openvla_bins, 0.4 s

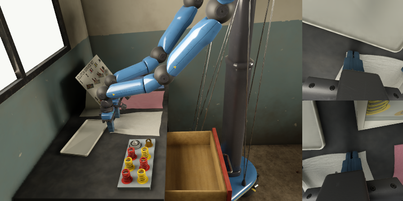R -202 90 1413, 9 88 47, 8 -47 88, 3. L -217 158 1292, 9 87 48, 8 -49 87, 3. Base. Camera 1545, -9 -87 -48

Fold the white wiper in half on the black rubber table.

132 114 118 129 125 134 12 133 113 120 129 125 134 11 128 128 128
